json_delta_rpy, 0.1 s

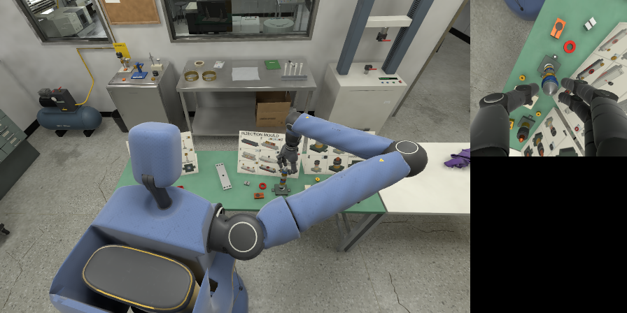R 633 -360 1015, 2 -1 -100, 77 64 1, 38, tips 0 -29 176, 15 32 178, -15 30 178. Base. Camera -201 -302 2012, 64 19 -74, 25 -97 -3

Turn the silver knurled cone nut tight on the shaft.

{"arm": {"position": {"x": 0.2, "y": 0.0, "z": 1.9}, "grip": 0.30, "thumb": {"thumb_x": 0.0, "thumb_y": -5.1, "thumb_z": 0.1}, "index": {"index_x": 0.0, "index_y": 4.6, "index_z": -0.1}}}
